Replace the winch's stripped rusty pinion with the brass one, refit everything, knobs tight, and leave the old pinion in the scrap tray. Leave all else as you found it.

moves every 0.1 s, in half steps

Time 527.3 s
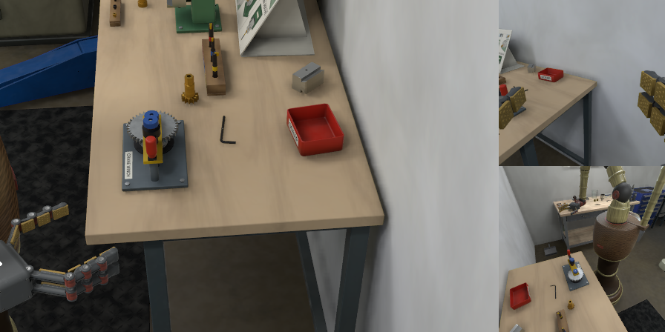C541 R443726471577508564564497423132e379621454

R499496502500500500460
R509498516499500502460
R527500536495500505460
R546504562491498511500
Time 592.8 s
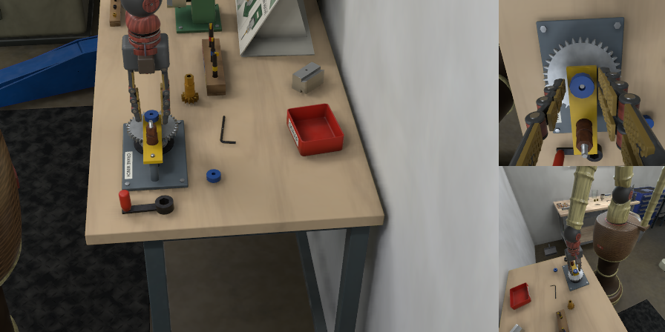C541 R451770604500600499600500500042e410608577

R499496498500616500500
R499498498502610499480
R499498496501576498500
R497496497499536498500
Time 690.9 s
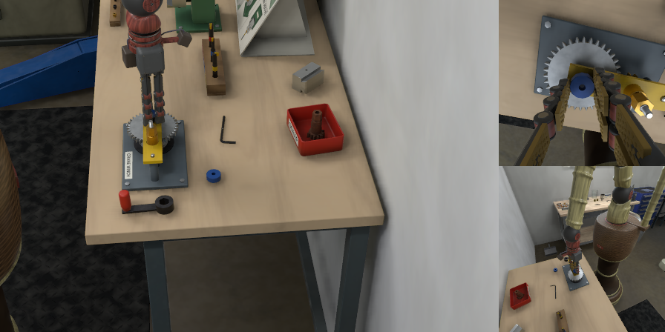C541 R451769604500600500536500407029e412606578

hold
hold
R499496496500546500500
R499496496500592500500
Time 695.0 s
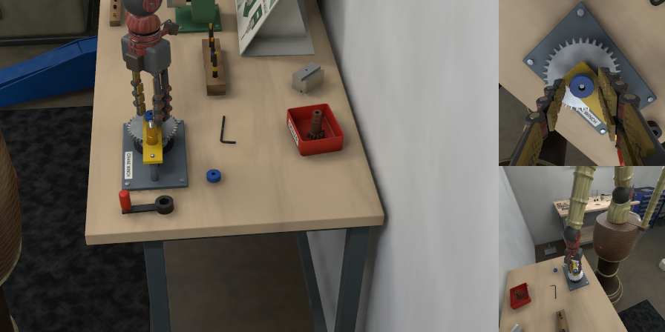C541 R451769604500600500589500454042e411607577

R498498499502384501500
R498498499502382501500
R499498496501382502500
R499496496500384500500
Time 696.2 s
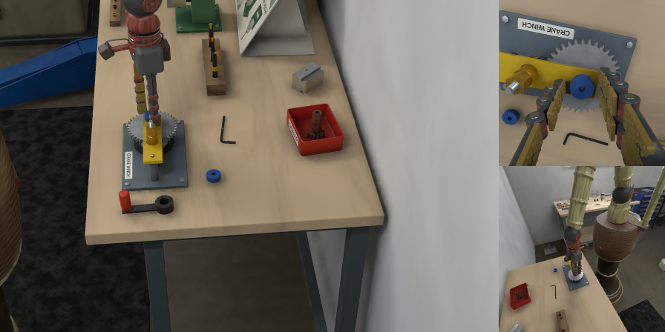C541 R451769604500600499457501590042e411607577

R499496498502384501500
R499496496502384501500
R499498496502384499500
R499496496500382500500
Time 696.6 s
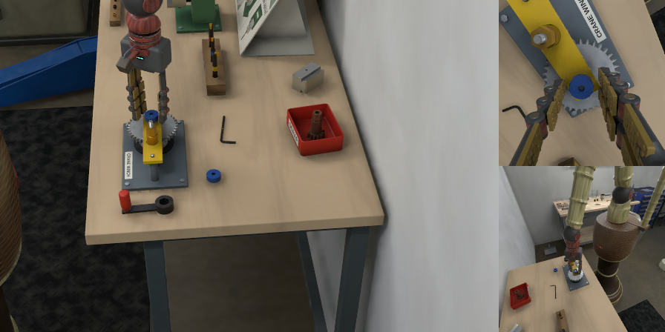C541 R451769604500600500404500529042e411607577

R499496498500382500500
R499496498502384499500
R499498498502384499500
R499498496500384500500
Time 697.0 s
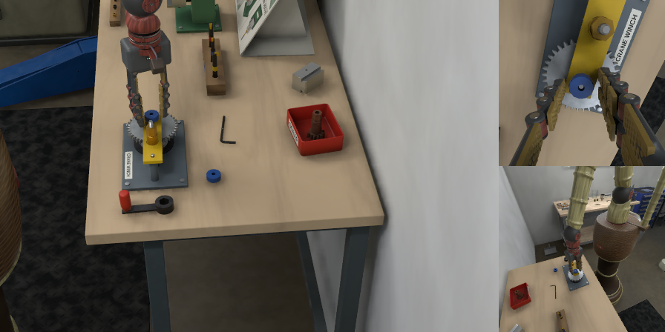C541 R451769604500600500414500449042e411607577

R499496498500382500500
R498496499501382502500
R499496498502384501500
R499498496502384499500
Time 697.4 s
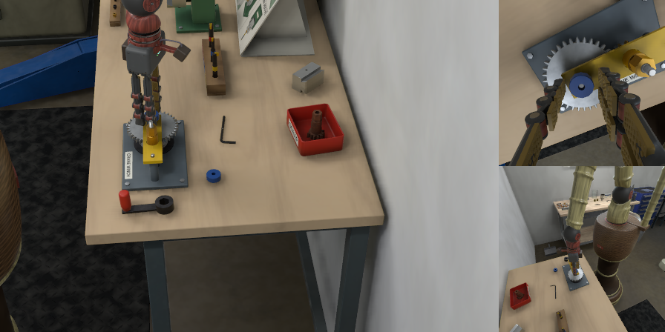C541 R451769604500600500481500402042e411607577

R499496496502390499480
R497496497500424500500
R499496498500464500500
hold
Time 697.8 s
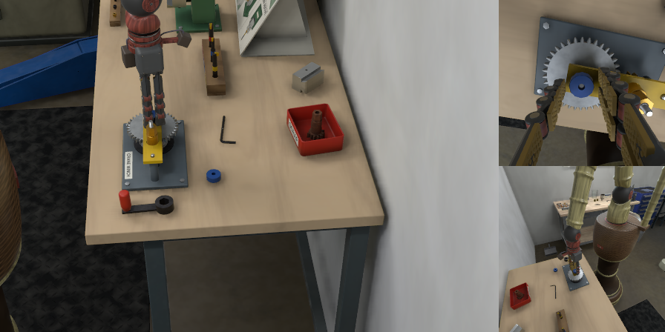C541 R451769604500600500535500406042e410607577

R499498498500498500500
hold
hold
hold
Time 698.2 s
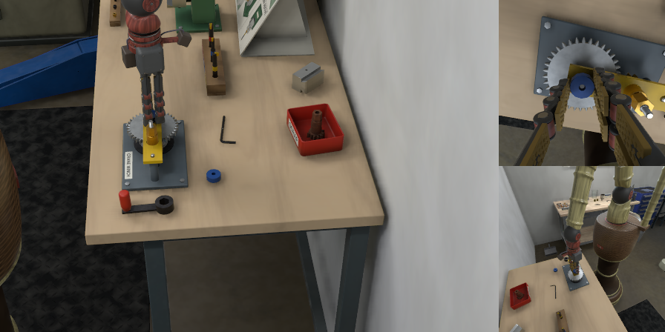C541 R451769604500600500536500407030e410607577

hold
R499496496500546500490
R499496496500592500500
R499496496500614500500
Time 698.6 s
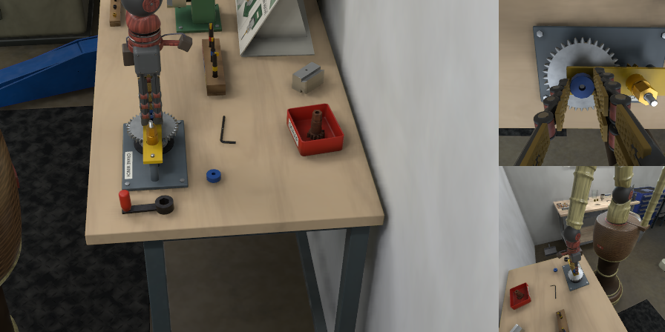C541 R451769604500600500506500400029e410607577

R499496496500616500500
R499496496500616500500
R499496496498616501500
R497496497498616501500
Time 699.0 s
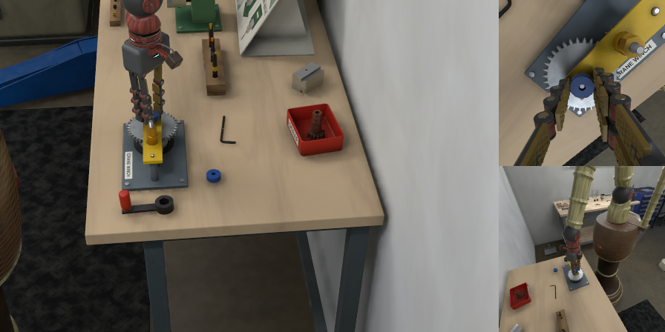C541 R451769604500600500431500428029e411607577

R497496497498618499500
R497496497498618501500
R497496497498616501500
R497496497500616500500
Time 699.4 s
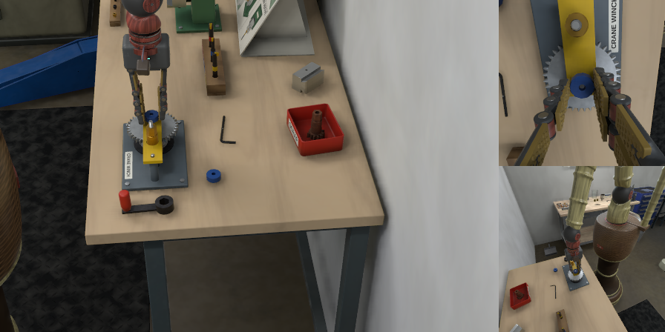C541 R451770604500600500400500503029e410607577

R497496497500616500500
R497496497500618500500
R497496497498618501500
R497496497498616501500
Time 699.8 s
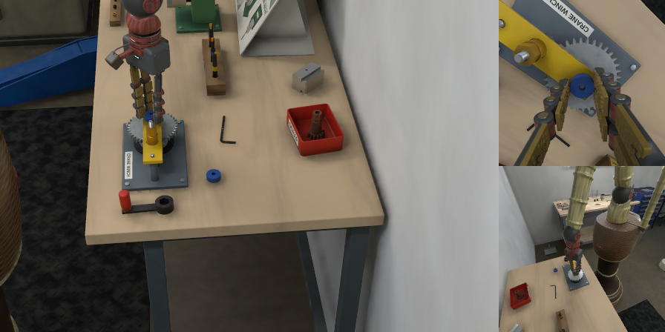C541 R451770604500600500435500576029e410607577

R497496497498616501500
R497496497499616498500
R497496497498616499500
R497496497498616501500
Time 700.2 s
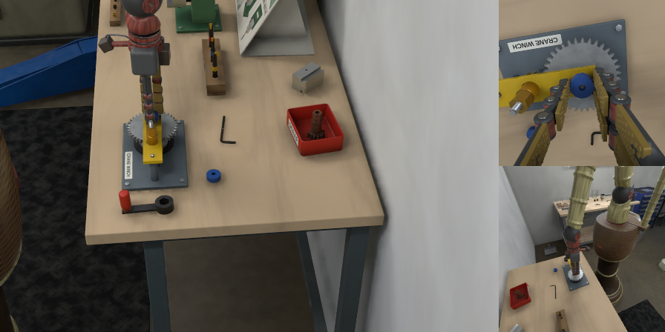C541 R451770604500600500512500599029e410607577

R497496497498618501500
R498496499498618501500
R498496499498618501500
R498496499498616501500
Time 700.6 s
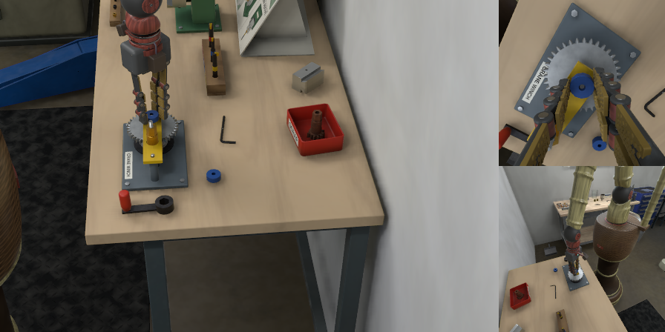C541 R451770604500600500581499558029e410607577

R498496499498616501500
R498496499500616500500
R498496499500618500500
R499496498500618500500
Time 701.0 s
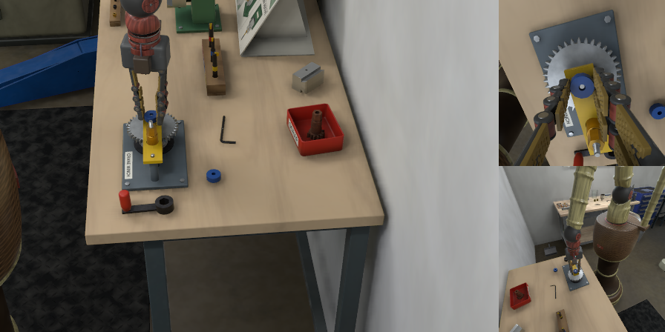C541 R451770604500600500598500479029e410607577

R499496498500610500513
R499496496500574500500
R499496496500536500500
hold
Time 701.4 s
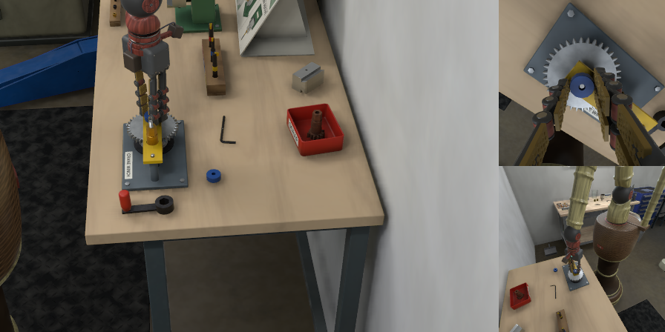C541 R451770604500600500572500431034e410607577

R499498498
R499498498500500500500
hold
hold
hold
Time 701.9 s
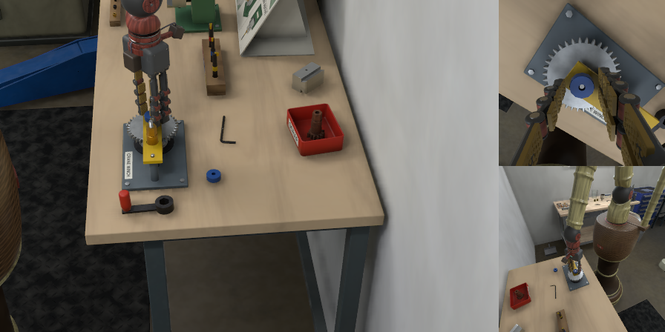C541 R451770604500600500572500430042e410608577

R499496498500454500500
R499496498500410500500
R499496498501388502500
R497498497501386502500
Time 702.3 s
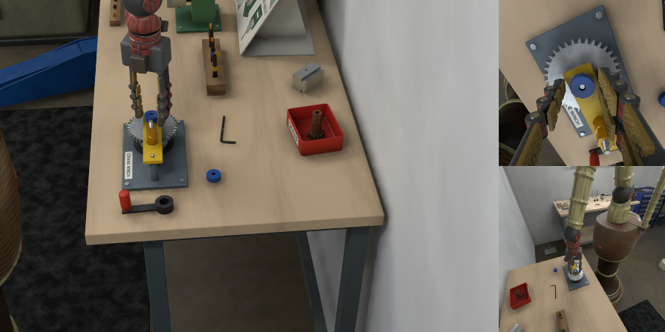C541 R451770604500600499599500483042e410608577

R499498496502386501500
R499498496502386499500
R499496498502386499500
R498496499500386500500
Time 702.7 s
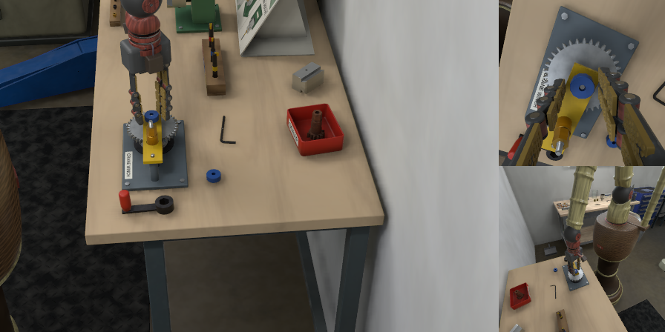C541 R451770604500600500580500560042e410608577

R499496498501386502500
R499496496501386502500
R499496496500386500500
R499496496502386499500
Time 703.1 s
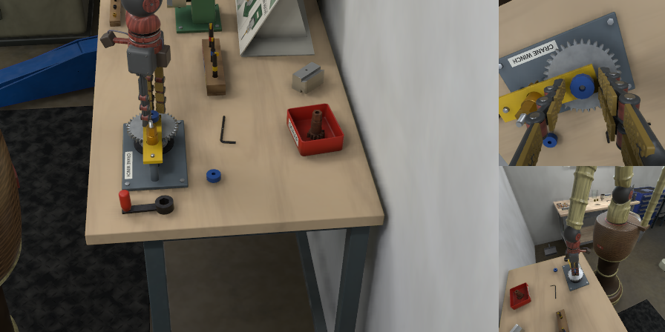C541 R451770604500600500511500599042e410608577

R499498498502386501500
R499498498501386502500
R499498498500386500500
R499496498502386499500
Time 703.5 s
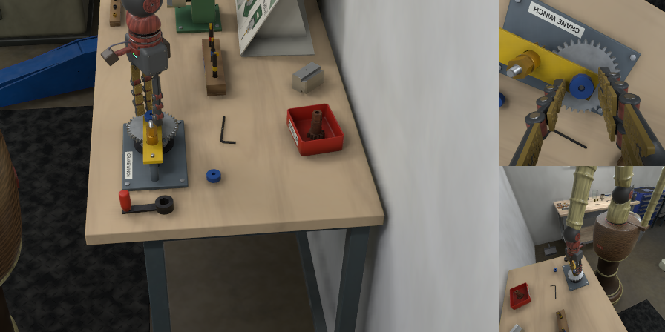C541 R451770604500600500436500577042e410608577

R499496496502386499500
R499496496500386500500
R499496496500386500500
R499496498500388500500
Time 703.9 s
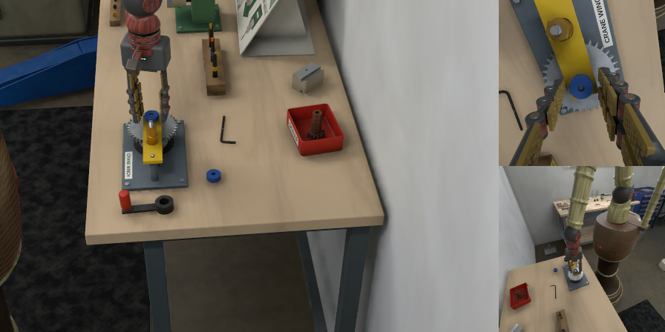C541 R451770604500600500400500506042e410608577

R499496498502388499500
R499498498501386502500
R499498496501386502500
R499498498500392500475
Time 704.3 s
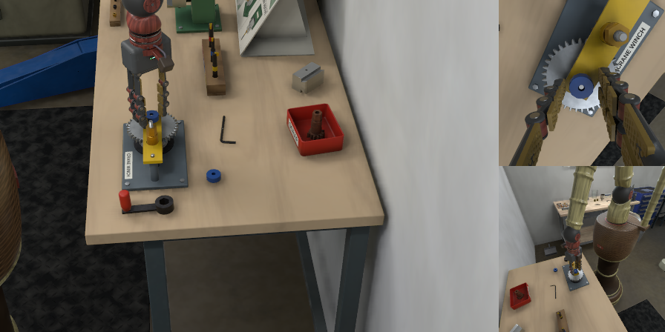C541 R451770604500600500426499432042e410608577

R498496499502426499500
R498496499502464499500
R499496496
R499496496500498500500
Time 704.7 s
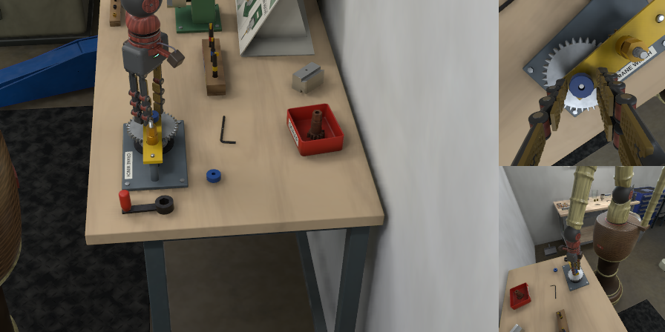C541 R451770604500600500446500416034e410608577

hold
hold
hold
hold
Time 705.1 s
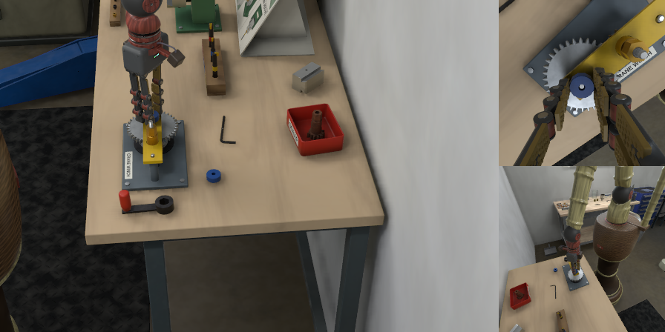C541 R451770604500600500446500416030e410608577

R499498496500544500500
R499498496500590500500
R499498496500612500500
R499498496498612501500
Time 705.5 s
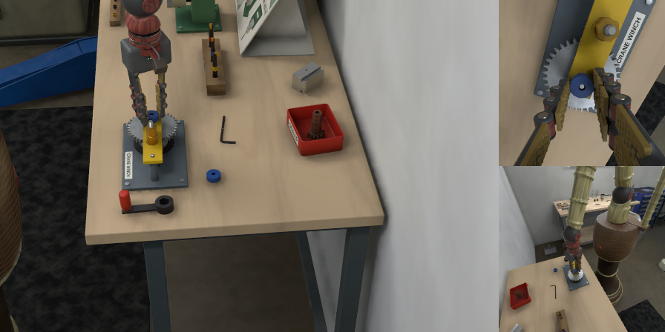C541 R451770604500600500408500462029e410608576

R497498497498612501500
R497498497500612500500
R497498497500612500500
R497498497498612501500
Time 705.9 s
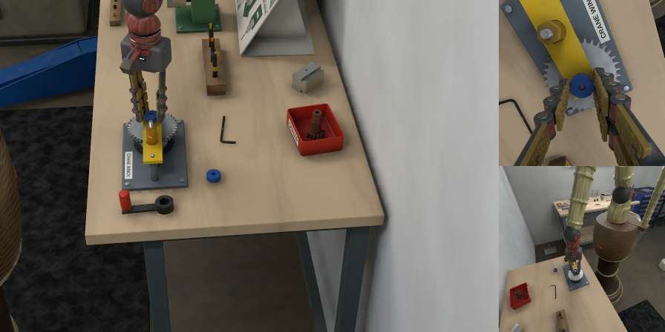C541 R451770604500600500408500539029e410608576

R497498497498614501500
R497498497498614501500
R498498499500618500500
R498498499500616500500
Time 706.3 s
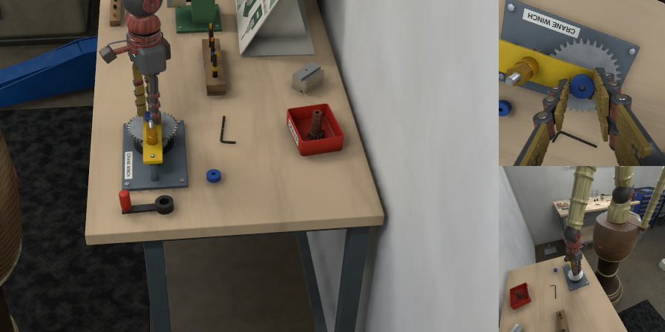C541 R451770604500600500463500593030e410608577

R499498496500616500500
R497498497500616500500
R499498496499616498500
R499498496499616498500
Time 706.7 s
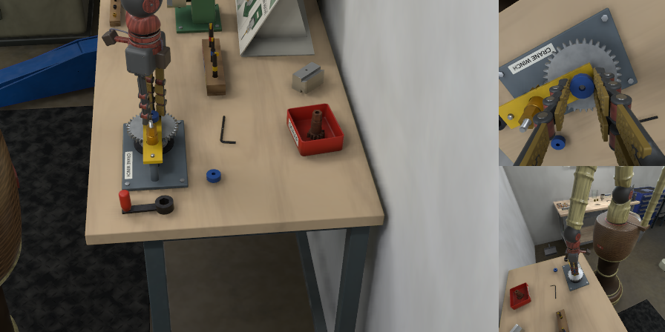C541 R451770604500600500541500591030e410608577

R498496499500616500500
R499496496500616500500
R498498499500616500500
R497498497500608500500
